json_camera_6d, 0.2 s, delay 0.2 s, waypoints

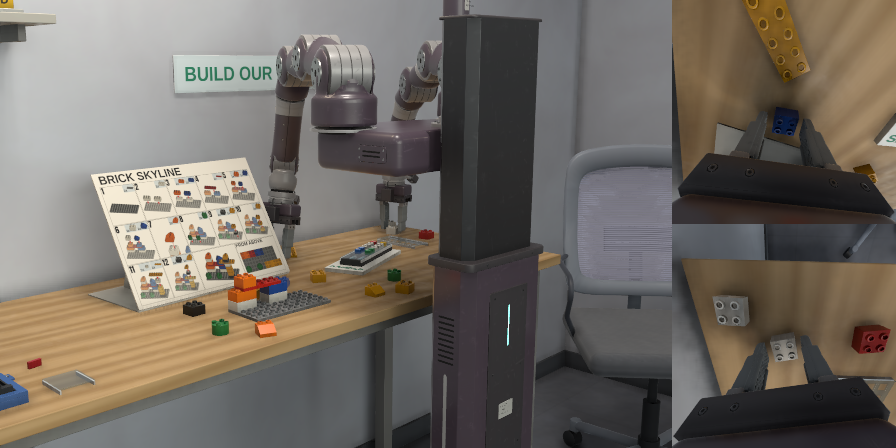R 167 5 2366, 0 98 19, 83 11 -55, 46. L -149 71 2019, -9 100 4, 86 10 -50, 47. Base. Camera 1261, -1 -98 -19
{"right": {"position": [0.167, 0.005, 2.366], "rotation": [0.556, -0.158, 0.816, 0.831, 0.108, -0.546], "gripper": 0.046}, "left": {"position": [-0.149, 0.071, 2.019], "rotation": [0.497, 0.008, 0.867, 0.863, 0.099, -0.496], "gripper": 0.047}, "base": [0.000, 0.000, 0.000]}

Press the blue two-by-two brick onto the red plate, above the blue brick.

{"right": {"position": [0.168, 0.012, 2.367], "rotation": [0.556, -0.159, 0.816, 0.831, 0.109, -0.546], "gripper": 0.046}, "left": {"position": [-0.148, 0.079, 2.020], "rotation": [0.498, 0.007, 0.867, 0.862, 0.100, -0.496], "gripper": 0.047}, "base": [0.000, 0.000, -0.001]}
